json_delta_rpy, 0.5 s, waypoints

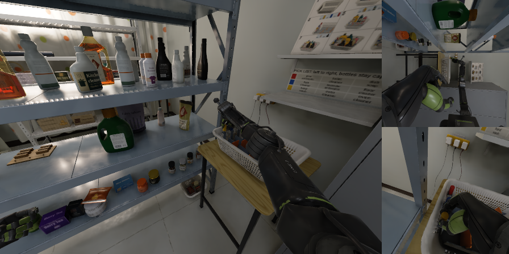R 656 -608 879, 39 -1 -92, -1 -100 0, 12, tips 15 33 124, 24 58 125, 6 62 126, -10 43 56, -22 41 51. L 480 276 904, -47 -75 47, -65 65 40, 24, tips 15 -19 124, 16 -74 125, 7 -44 74, -10 -40 66, -21 -39 60. Base. Head -29 29. Camera 102 -43 1286, 77 -42 -48, -48 -88 0

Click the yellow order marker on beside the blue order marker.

{"right": {"position": {"x": -2.1, "y": -0.3, "z": -1.3}, "rotation": {"roll": 0.0, "pitch": 0.2, "yaw": 0.0}, "grip": 0.00, "thumb": {"thumb_x": 0.3, "thumb_y": 21.9, "thumb_z": -8.0}, "index": {"index_x": -1.7, "index_y": -9.3, "index_z": -3.8}, "middle": {"middle_x": -0.7, "middle_y": -13.9, "middle_z": -6.6}, "ring": {"ring_x": -0.1, "ring_y": 0.3, "ring_z": -0.4}, "little": {"little_x": 0.4, "little_y": 0.0, "little_z": 0.1}}, "left": {"position": {"x": 0.5, "y": -0.5, "z": 0.0}, "rotation": {"roll": -0.1, "pitch": 0.0, "yaw": 0.0}, "thumb": {"thumb_x": 0.0, "thumb_y": -0.2, "thumb_z": 0.1}, "middle": {"middle_x": 0.0, "middle_y": 0.4, "middle_z": -0.7}, "ring": {"ring_x": 0.0, "ring_y": 0.0, "ring_z": -0.1}, "little": {"little_x": -0.5, "little_y": 0.1, "little_z": -0.5}}, "base": {"forward": 0.1, "left": 0.0, "turn_left": 0.0}}
